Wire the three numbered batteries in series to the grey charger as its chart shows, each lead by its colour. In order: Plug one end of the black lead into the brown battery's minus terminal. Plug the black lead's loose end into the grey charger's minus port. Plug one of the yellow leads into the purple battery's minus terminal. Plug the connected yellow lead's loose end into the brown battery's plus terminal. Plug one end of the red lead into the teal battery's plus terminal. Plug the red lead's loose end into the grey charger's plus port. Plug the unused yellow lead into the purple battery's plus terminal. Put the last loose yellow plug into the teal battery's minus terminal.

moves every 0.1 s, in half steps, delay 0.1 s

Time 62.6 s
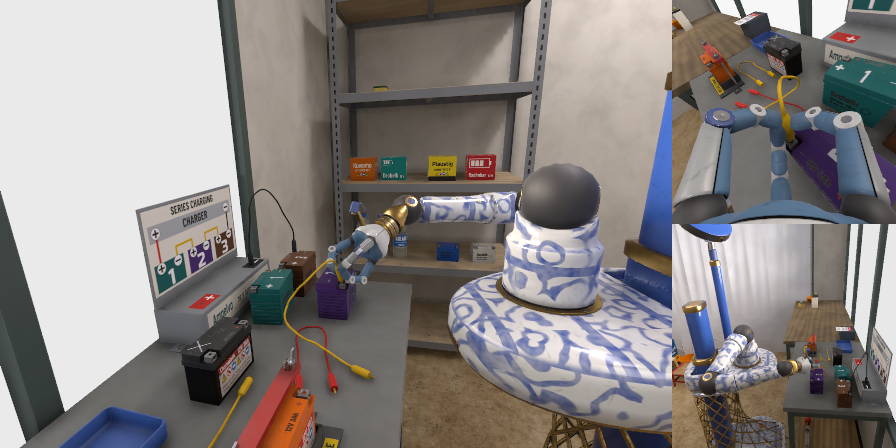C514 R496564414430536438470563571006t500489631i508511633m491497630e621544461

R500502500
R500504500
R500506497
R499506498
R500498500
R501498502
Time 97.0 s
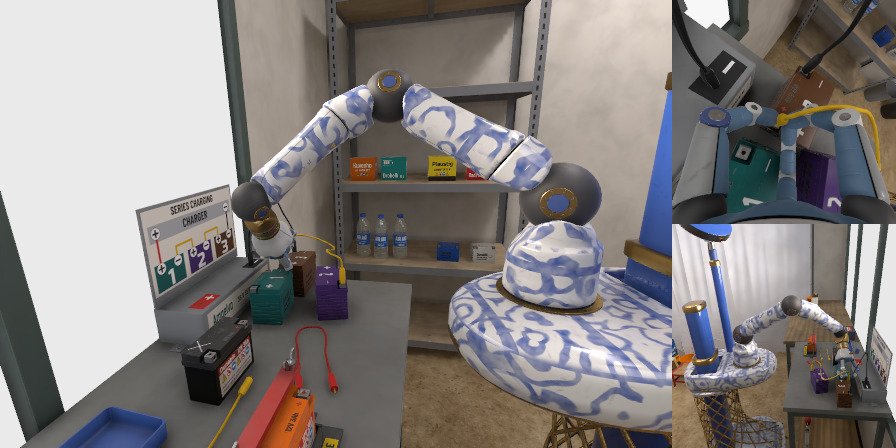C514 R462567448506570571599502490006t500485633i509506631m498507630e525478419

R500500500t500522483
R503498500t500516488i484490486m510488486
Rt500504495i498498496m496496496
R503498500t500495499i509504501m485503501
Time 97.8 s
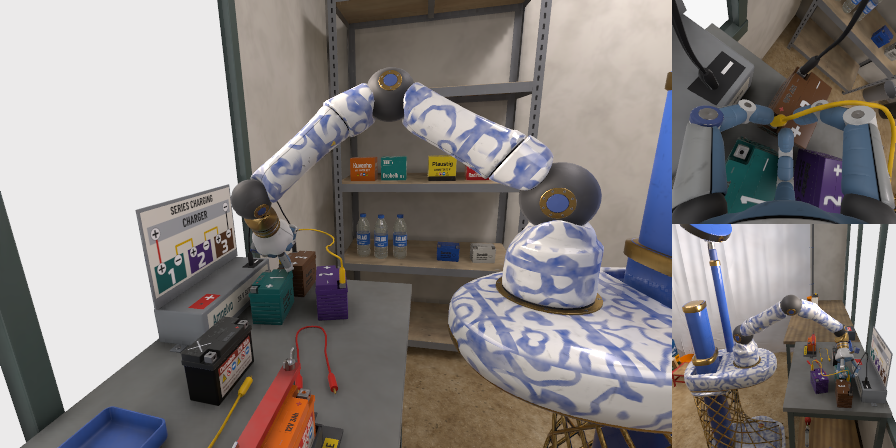C514 R463566449507571570599501490023t500478632i519511632m488510629e525477419

Rm486503505
Rt500501500i499500500m485503505
Rm485504505
R500504497m484504506
R499504496m484504506
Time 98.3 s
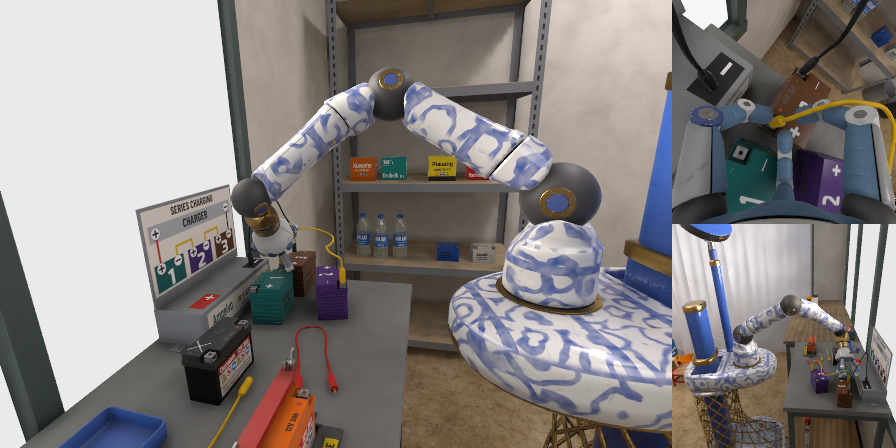C514 R463566449507571570599501490024t500478632i519511632m485510630e525477419

R499502496m484504506
R499498493m484504505
R499488486m484503505
R498480478
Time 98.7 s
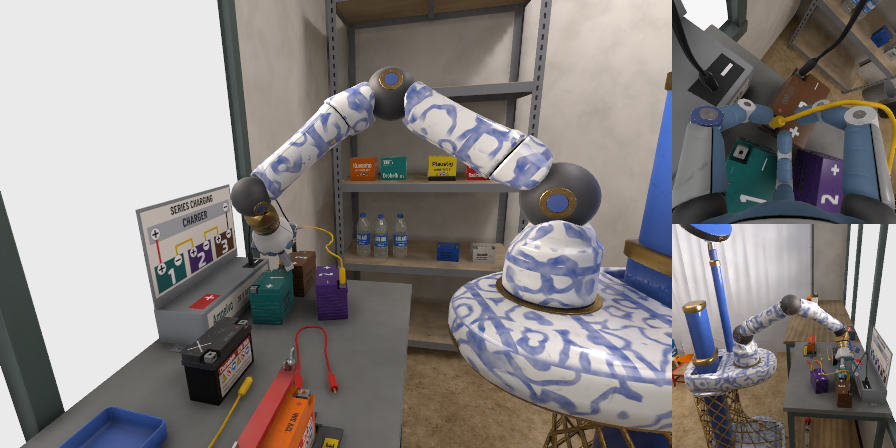C514 R463565449507571570599500490027t500478632i518511632m482511633e526477419

R500470472497504505500
R505462462489512512500m499500500
R511464444475522520500m510498497
R516474425463532528500m512497496
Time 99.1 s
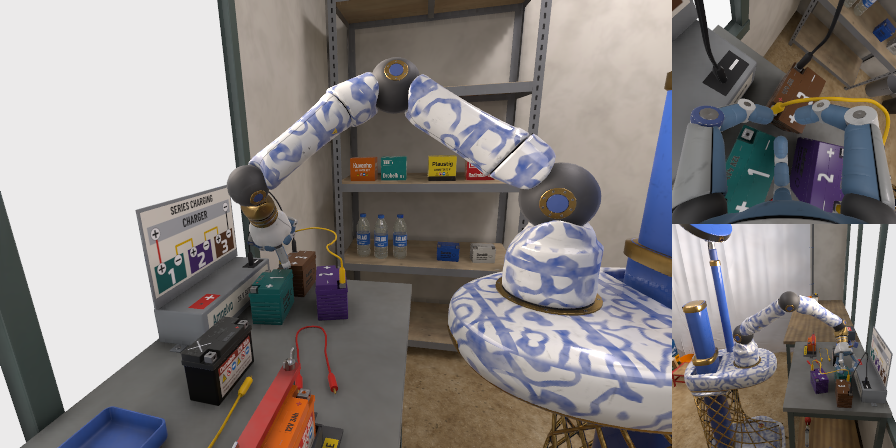C514 R463560443506574567599504487035t500478632i518511632m468513637e528473417

R520488411455540530500m510498497
R523498403453542528500
R525506399455544524500e531480516
R527512397456542519500
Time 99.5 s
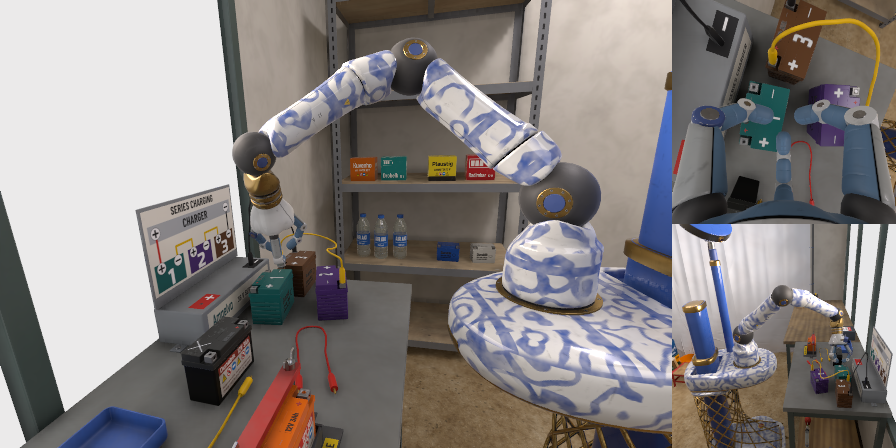C514 R467557424503591542590516459028t500478632i518511632m480511633e535465418

R525520396456542513500
R524524392458540512500
R526528390461538509500
R526534390463536505500
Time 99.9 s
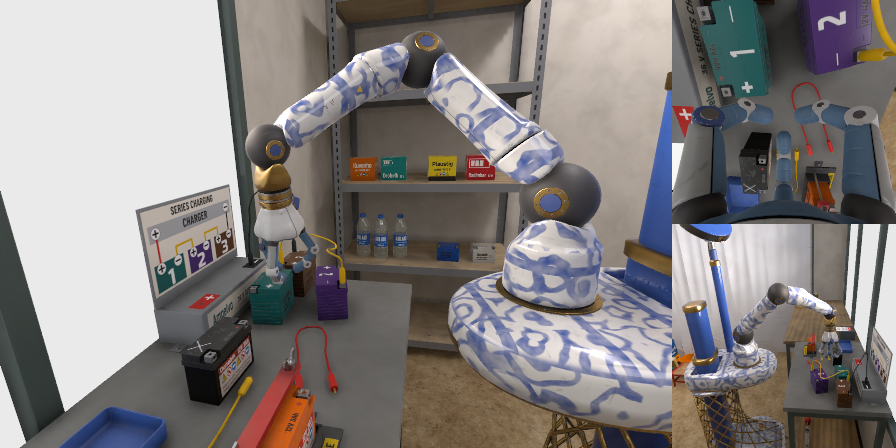C514 R472561402501599513572509431027t500478632i518511632m481511633e540463420

R524540392468530503500
R523546393476524502500
R522548401484514500500
R519550417
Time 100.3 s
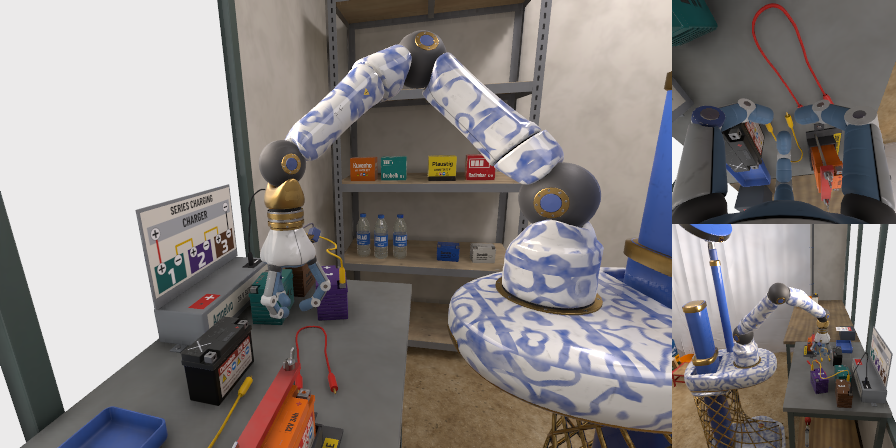C514 R477568379498600492555494417027t500478632i518511632m481511633e538463418

R514546439
R510538458
R505530475
R503524487
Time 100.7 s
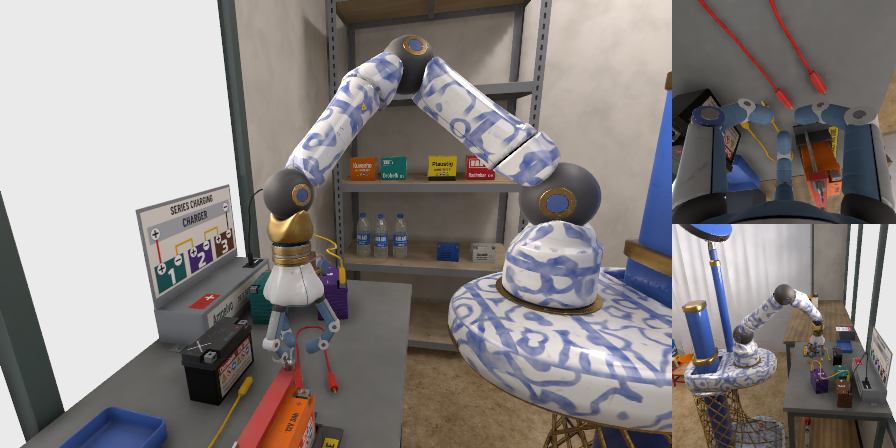C514 R480578365498599489554491416027t500478632i518511632m481511633e531466412

R502514496
hold
hold
R500500500
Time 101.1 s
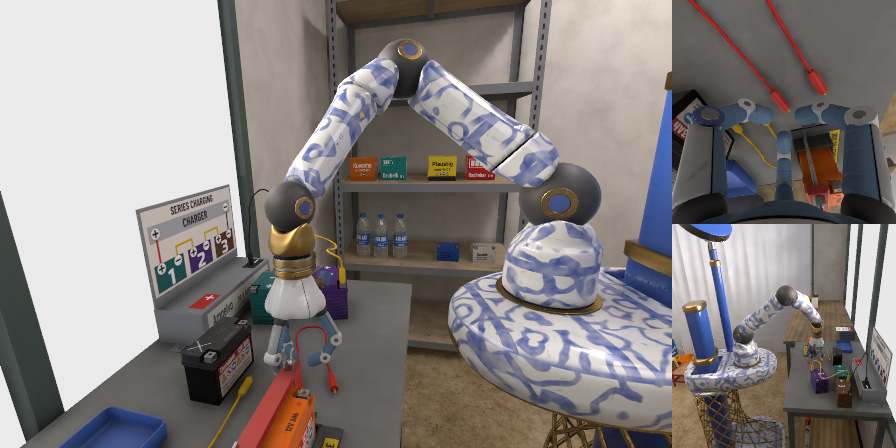C514 R480581363498599489554491416027t500478632i518511632m481511633e529468411

R497508503501498502500
R492518506501496502500
R489528509498494501500
R489536509498492501500
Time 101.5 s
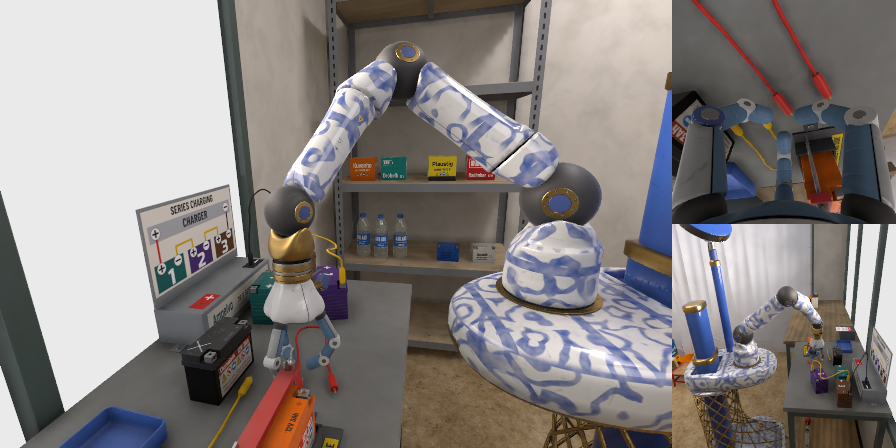C514 R479584364498599489555492417027t500478632i518511632m481511633e529469411

R492534506
R497528500
R500520500
R500514500
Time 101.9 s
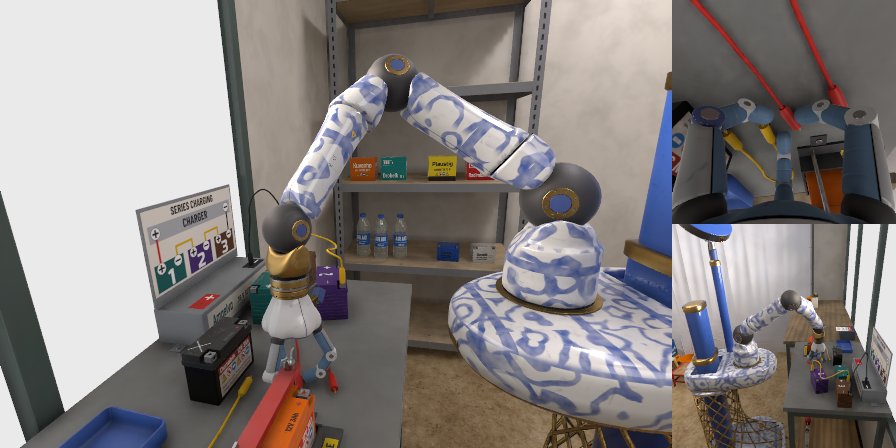C514 R478591365498599488558492419027t500478632i518511632m481511633e525473412

R500510500
R499506498
R500504500500498500500t500500501
Rt500499500i498498499m503498498
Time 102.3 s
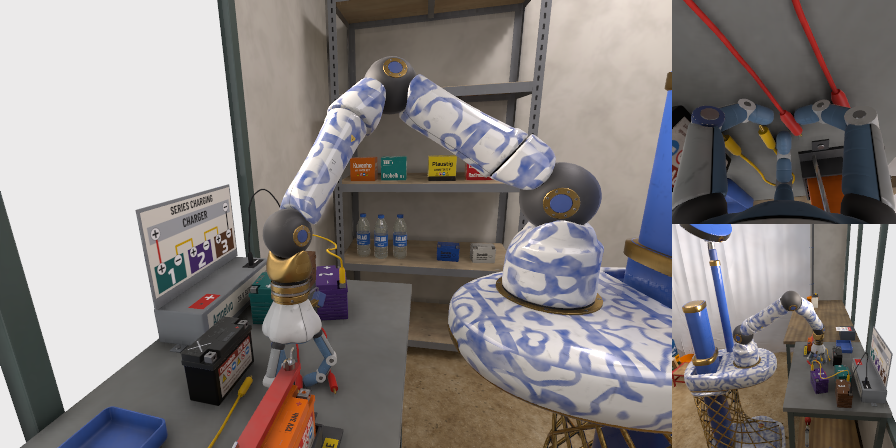C514 R478592365498599489558492419027t500479631i518511632m481511633e524474411

R500504500t500502499i494496497m507496496
Rt500504498i492495495m509495494
Ri495497497m506497497
Rt500498503i505503503m495503503
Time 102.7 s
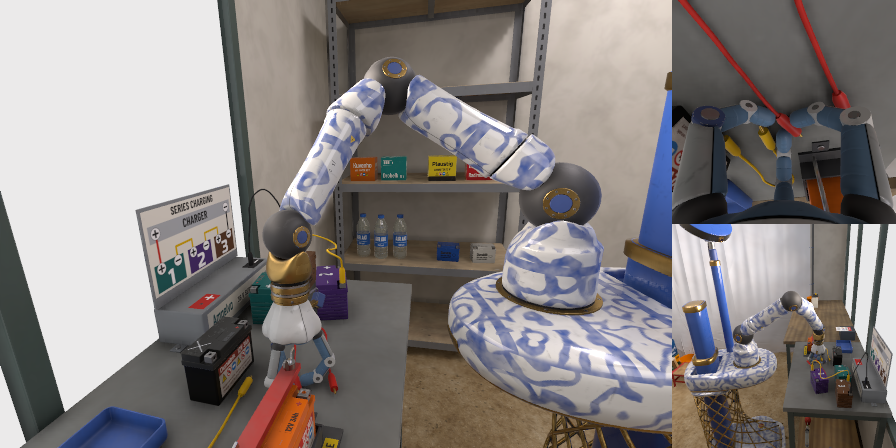C514 R478592365498599489558492419016t500481630i513508629m487507629e524475412

Rt500496504i507504504m493505504
Rt500495504i507504504m493505504
R500502500t500495504i504502502m497502501
Rt500495504
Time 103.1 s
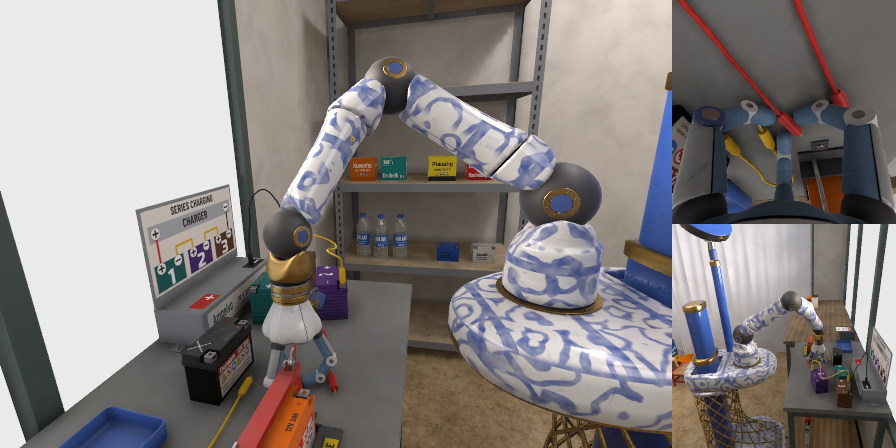C514 R478592364498599489559492419025t500481631i518510632m481511633e524475411

Rt500494504m501499500
Rt500500503i499500501m503498500
Rt500503502i496498501m504497500
R498502501t500504501i496498500m505497500
R500502500i496497500m505497500
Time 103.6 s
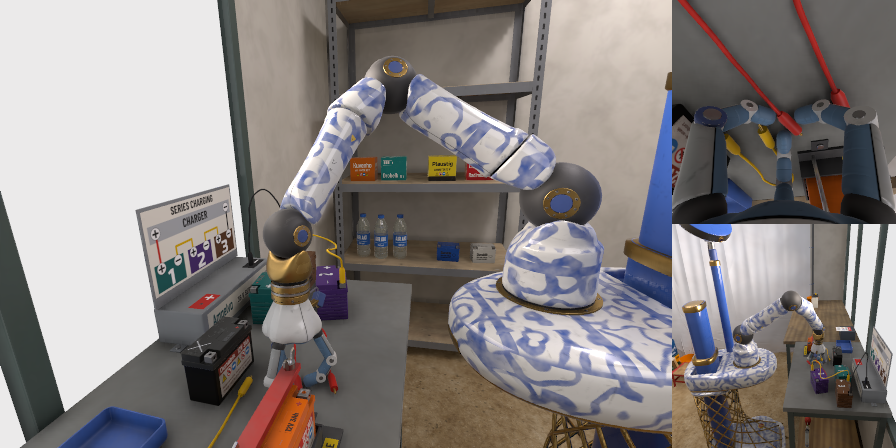C514 R478592365498599489558492419023t500482632i518511633m483510633e524474411

Rt500503500i495497500m505497500
Rt500503501m505497500
Rt500499500i499499499m501499499
R500500500t500503497i494496495m506497495
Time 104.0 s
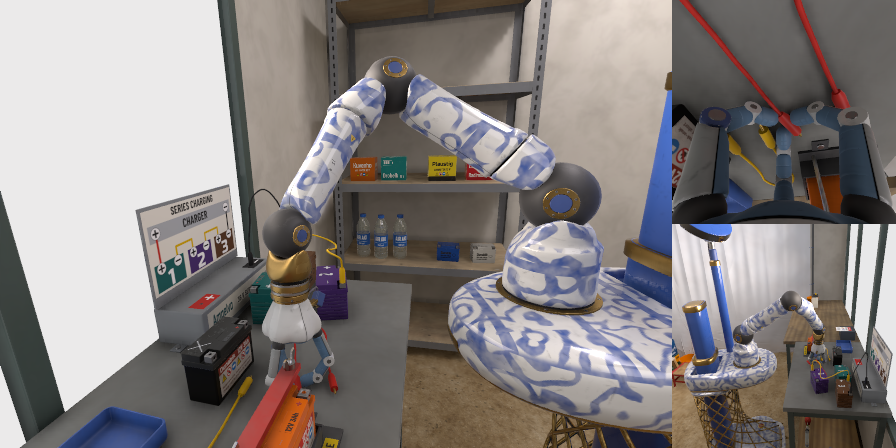C514 R478592365498599489559492419014t500485633i514508633m487507634e524474412

Rt500507495i488493491m511494491
R500500500t500510493i485491488m515493488
Rt500510494i485491489m514493490
R500502500
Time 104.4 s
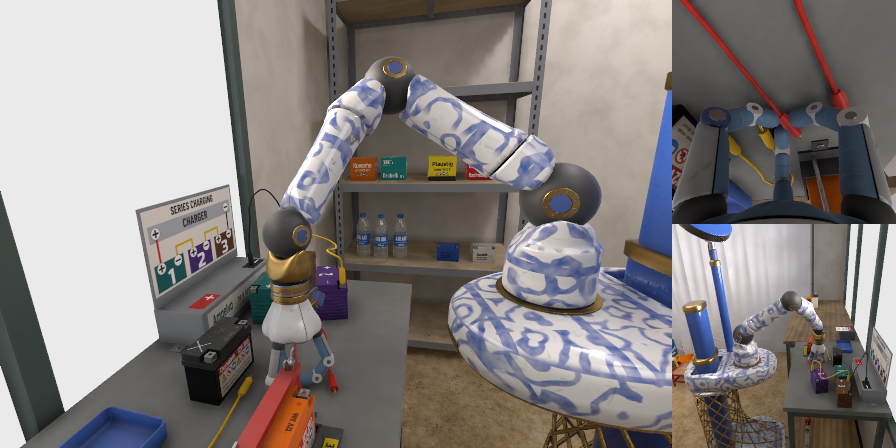C514 R478592365498599489559492419009t500487631i512508632m490503631e524475412

hold
R500502500i486489490
hold
R500502500
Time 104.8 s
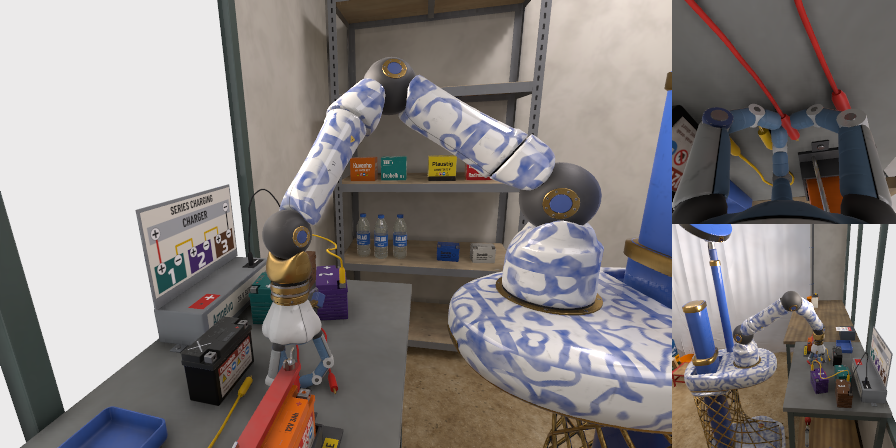C514 R478592365498599489558492419007t500489630i511509631m491499629e524475412

hold
hold
hold
hold
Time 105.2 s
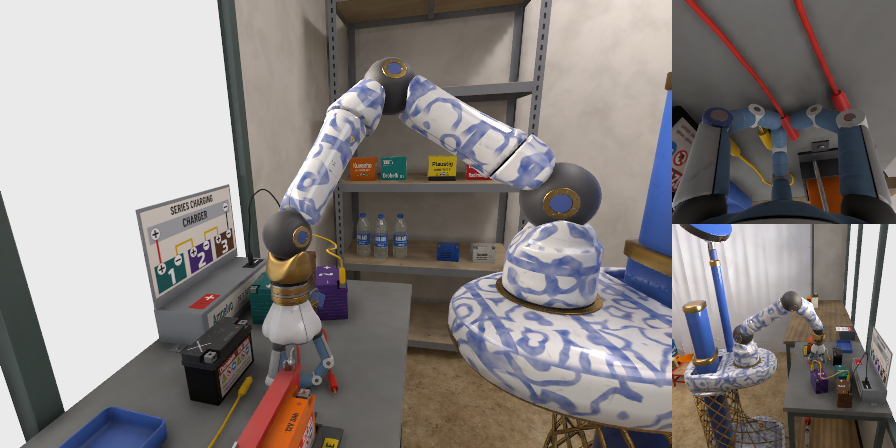C514 R478592365498599489559492419007t500489630i510509631m491499629e524475412

hold
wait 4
R500490500
R498480501503500500500
R497468505509498505500
